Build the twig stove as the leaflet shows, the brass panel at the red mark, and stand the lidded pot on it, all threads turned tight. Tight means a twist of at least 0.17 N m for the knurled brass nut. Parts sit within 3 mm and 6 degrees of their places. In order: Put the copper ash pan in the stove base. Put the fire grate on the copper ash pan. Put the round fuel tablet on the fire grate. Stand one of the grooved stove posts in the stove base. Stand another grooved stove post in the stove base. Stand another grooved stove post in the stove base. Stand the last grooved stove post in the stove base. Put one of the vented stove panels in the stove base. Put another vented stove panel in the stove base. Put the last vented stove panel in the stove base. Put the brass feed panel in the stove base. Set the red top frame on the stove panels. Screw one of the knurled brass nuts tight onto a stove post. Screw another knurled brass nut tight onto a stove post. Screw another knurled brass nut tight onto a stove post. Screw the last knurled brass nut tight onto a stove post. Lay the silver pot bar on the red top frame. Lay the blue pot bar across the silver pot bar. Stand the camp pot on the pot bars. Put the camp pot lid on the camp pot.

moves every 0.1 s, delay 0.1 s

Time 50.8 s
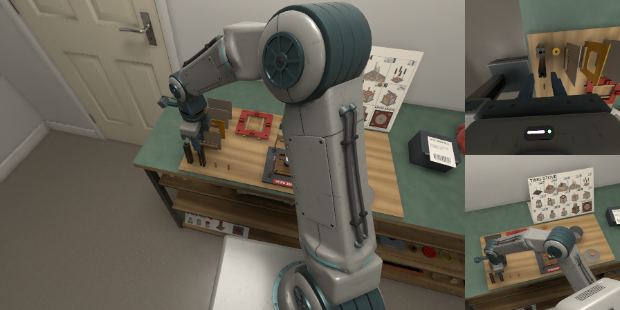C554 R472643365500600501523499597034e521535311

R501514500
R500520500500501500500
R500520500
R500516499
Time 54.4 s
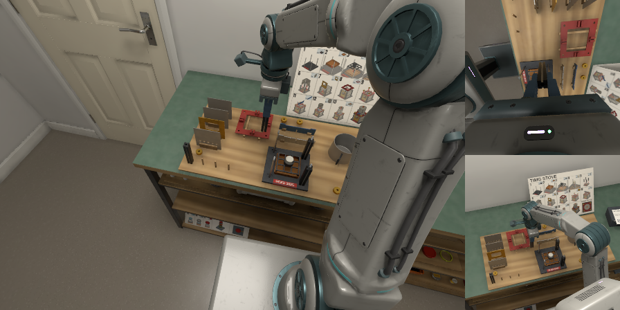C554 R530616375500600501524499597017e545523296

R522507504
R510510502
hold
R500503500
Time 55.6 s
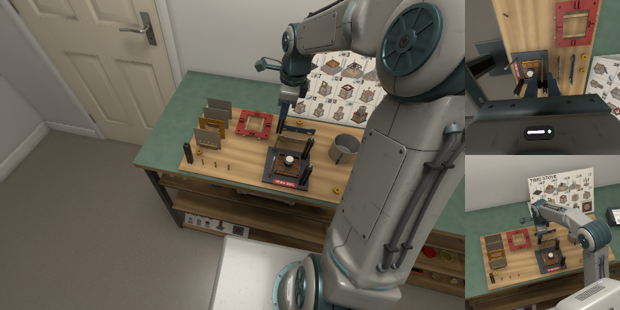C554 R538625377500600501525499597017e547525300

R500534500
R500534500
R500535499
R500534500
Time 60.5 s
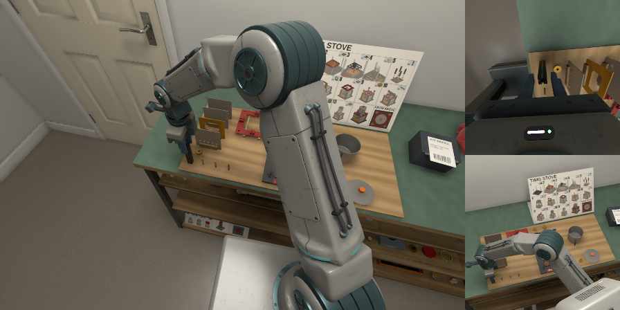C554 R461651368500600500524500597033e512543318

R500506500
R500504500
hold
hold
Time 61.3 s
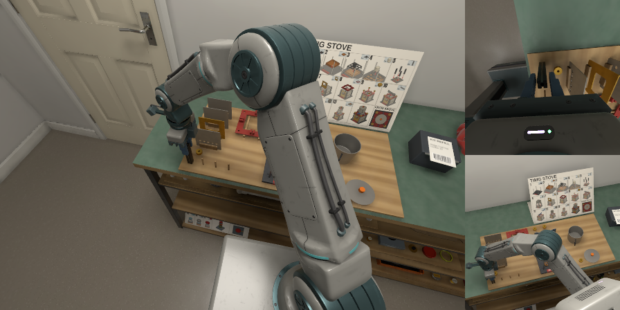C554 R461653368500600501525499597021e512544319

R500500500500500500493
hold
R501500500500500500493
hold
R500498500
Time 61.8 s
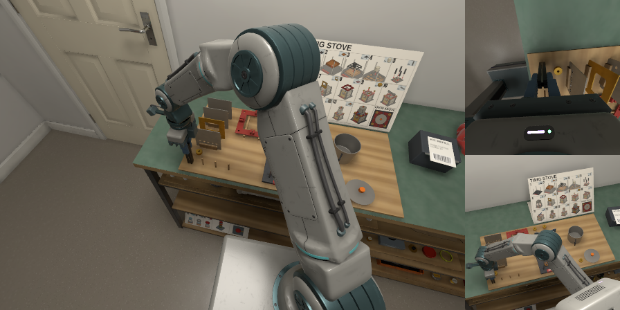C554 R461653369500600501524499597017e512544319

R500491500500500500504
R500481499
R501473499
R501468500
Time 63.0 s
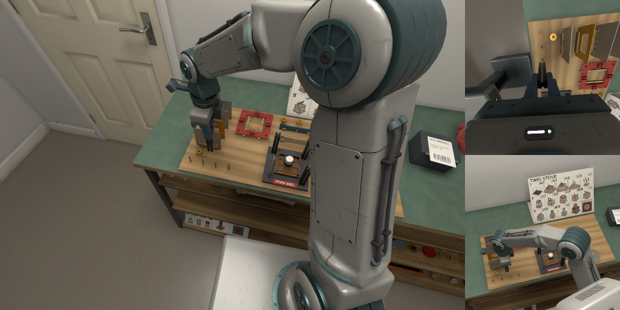C554 R487626362500600501524499597017e530525298

R551482488
R551482488
R550482488
R550482487
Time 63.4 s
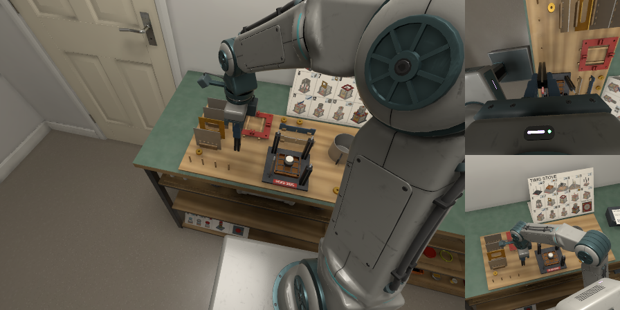C554 R508618356500600501524499597017e538519284

R549484487
R547489488
R539499491
R529509494
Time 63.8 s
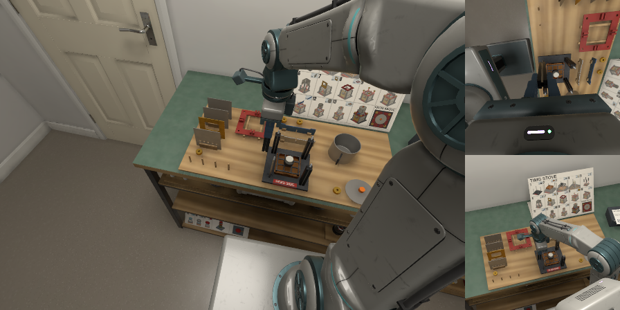C554 R527614351500600501524499597017e540517273

R515513497
R506512499
R501508499
hold
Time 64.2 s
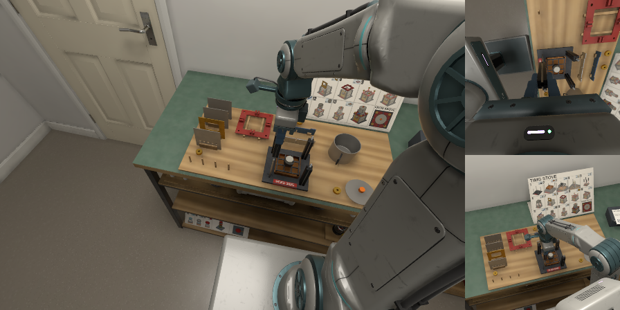C554 R531619350501600500524499597017e541517274

hold
hold
R499503500
R499507500
R500510500
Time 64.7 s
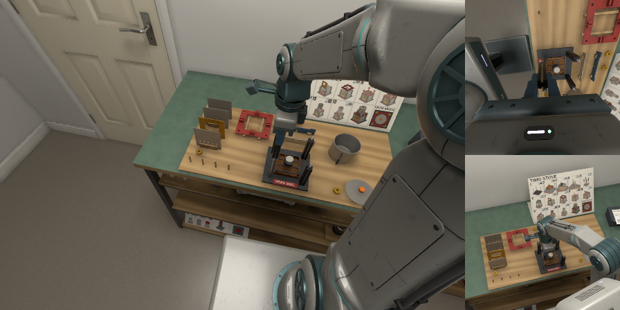C554 R531620350501600500524499597017e541517275

R500512500
R500519500
R500527500
R500533500
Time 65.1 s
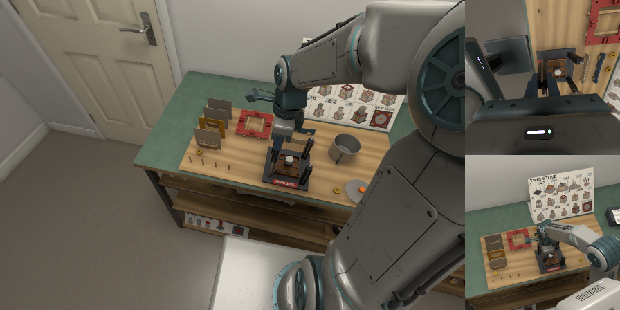C554 R531629350501600500524500597017e542518280

R501535500
R500535500
R500534500
R500529499
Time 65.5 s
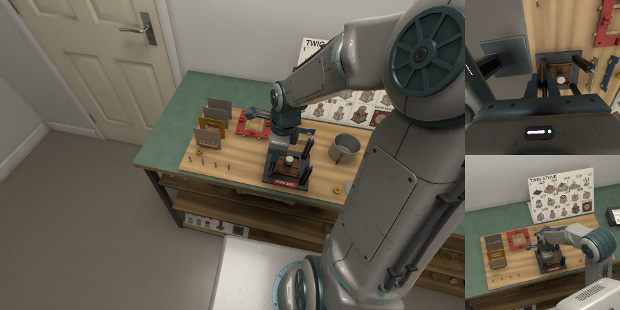C554 R531643351501600500524500597017e542522291

R500523500
R500516500
R500511500
R501505499
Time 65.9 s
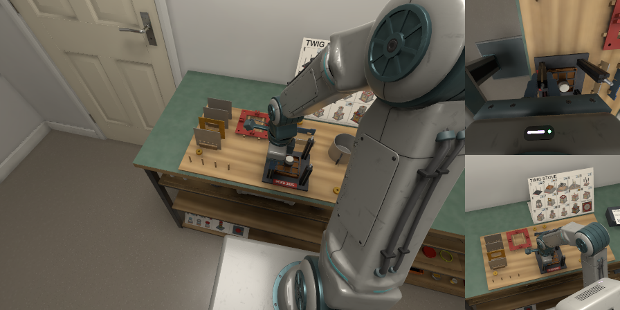C554 R531651351501600500524500597017e543524297

R500501499
hold
hold
R500501500500500500512
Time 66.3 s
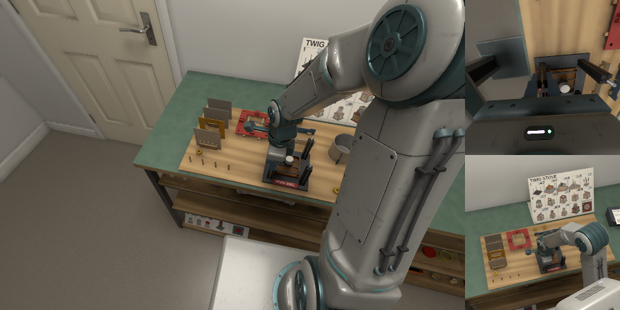C554 R531652350501600501524499597017e542524297

hold
hold
hold
R500494500
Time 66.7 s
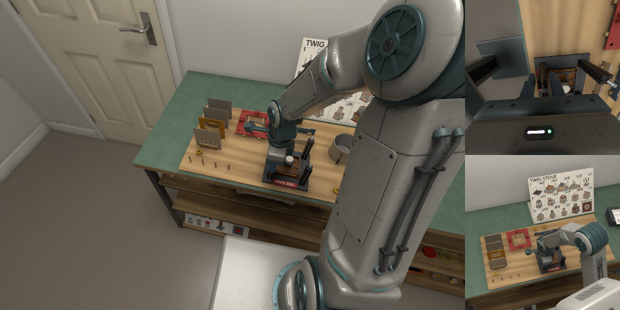C554 R531652350501600501524499597029e542524297

R500486500
R500475500
R500467500
R498468501
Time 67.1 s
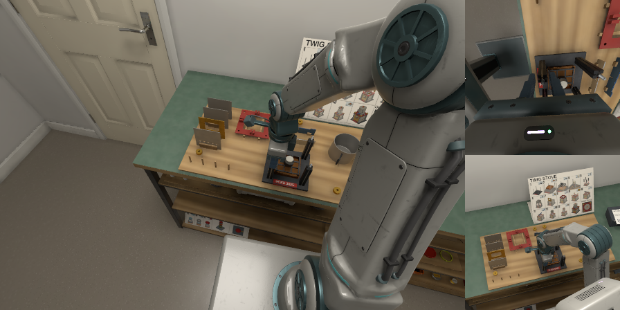C554 R531642350501600501524499597029e542521290

R494476504
R485487510
R473497517
R463503523500500501493
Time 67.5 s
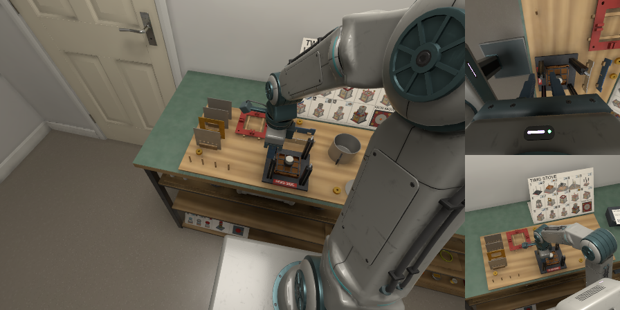C554 R525636354501600501524499597029e541521289

R457504527
R455504528500500500500
R454504528500500500497
R454504529
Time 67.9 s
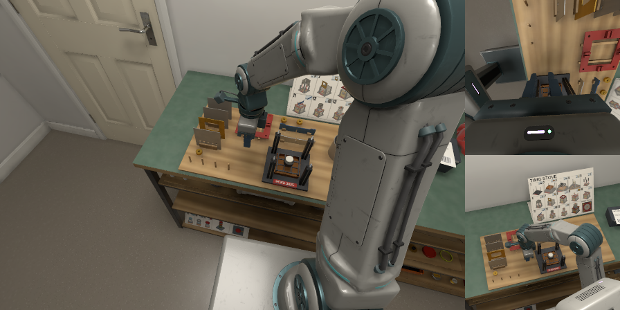C554 R506637366500600500524500597019e535526302

R455504529
R455504528
R455504528e474521525
R459505525
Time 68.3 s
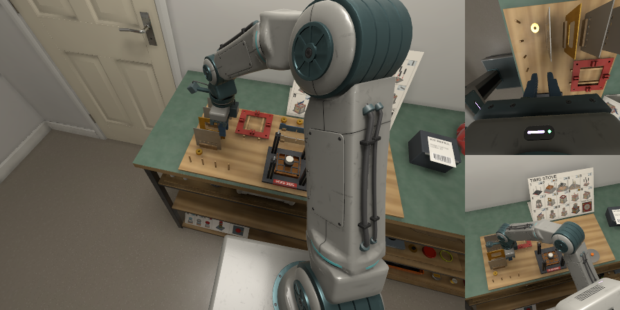C554 R487639378500600500525500597019e526535314

R466507521
R477509515
R488510508
R496509502
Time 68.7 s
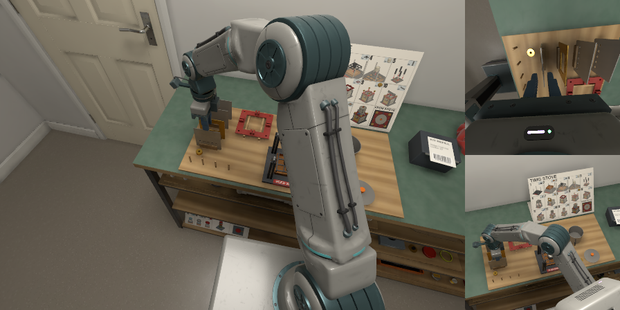C554 R477643385500600500525500597019e520542320

hold
hold
R500500500
hold
R500504500
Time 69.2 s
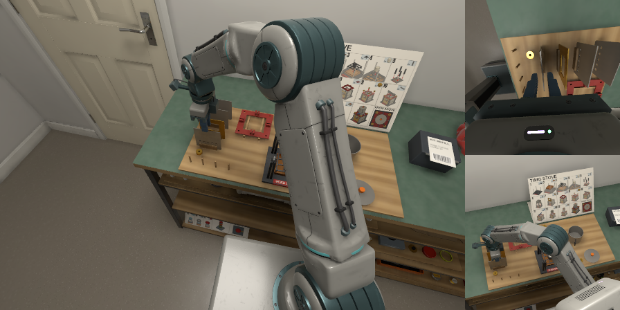C554 R477644385500600501525499597019e519543321

R500510500
R500516500
R500520500
R501518500
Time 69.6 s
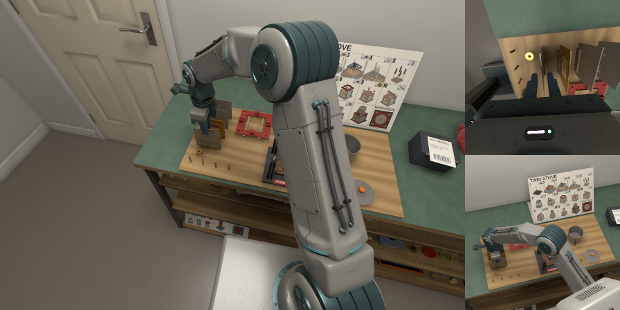C554 R476650385500600501525499597019e518545323

R501513500
R500507500
R500504500
R500503500
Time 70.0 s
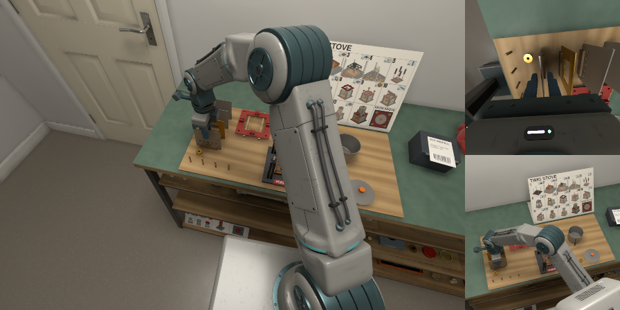C554 R476654385500600501525499597019e518547324

hold
hold
R501500500500500500493
hold
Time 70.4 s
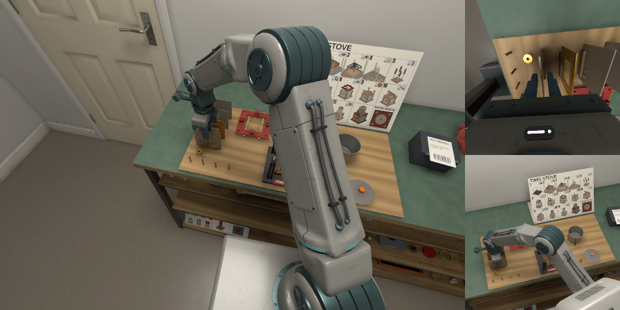C554 R477654385500600501525499597013e518547325

R500500500500500500495
hold
R500499500500500500497
hold
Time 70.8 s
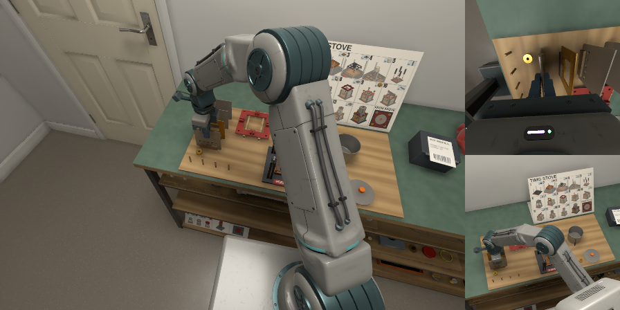C554 R477654385500600501525499597001e518547325

R500498500
R500491500
R500482500500500500497
R502471499500500500504
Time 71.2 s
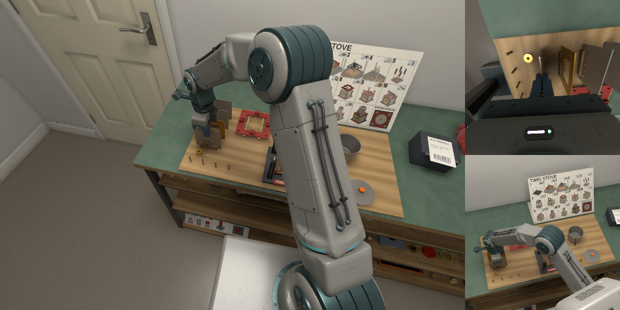C554 R477651385500600500525500597001e518545323

R505464499
R518464497
R531468495
R541471494
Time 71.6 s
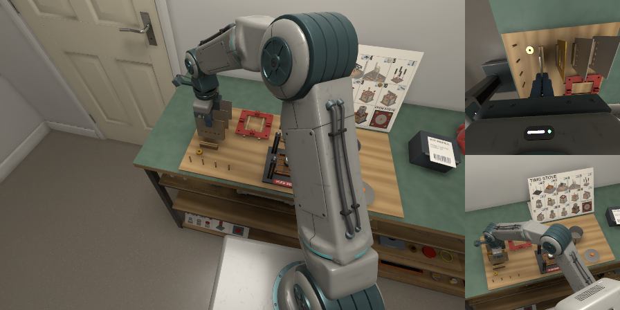C554 R484637384500600501525499597001e524538317

R544472494
R545473494
R545472494
R545472493
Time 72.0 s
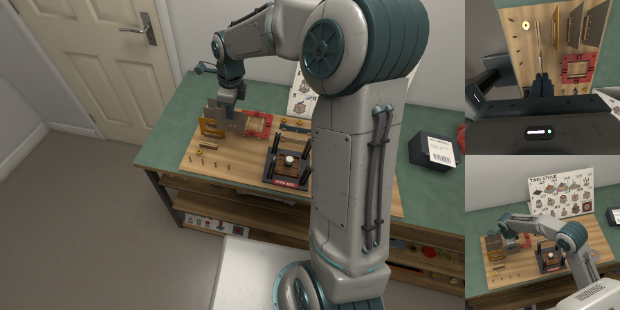C554 R502625381500600501525499597001e534530307

R545473493
R547478493
R549482494
R551489493
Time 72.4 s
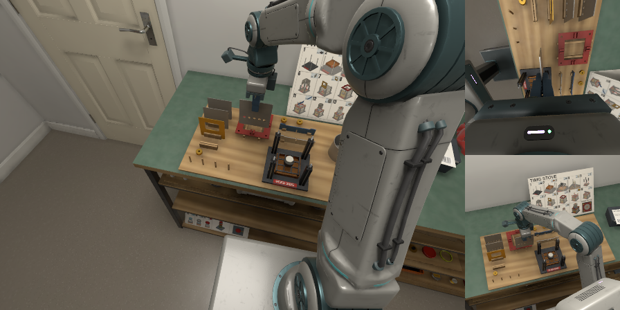C554 R522616378500600501525499597001e541525298

R552494492
R552498492
R549500493
R540507495
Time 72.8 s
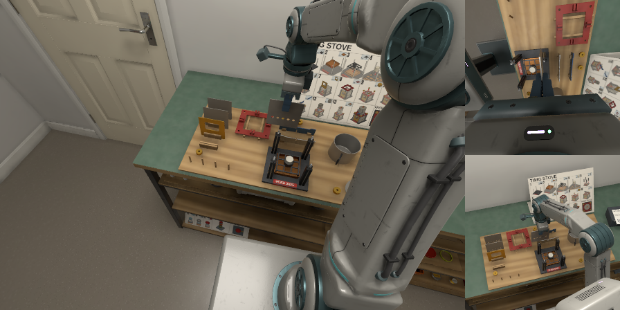C554 R543614375500600501524499597001e546523293

R528514496
R515516498
R506513499
R502507500
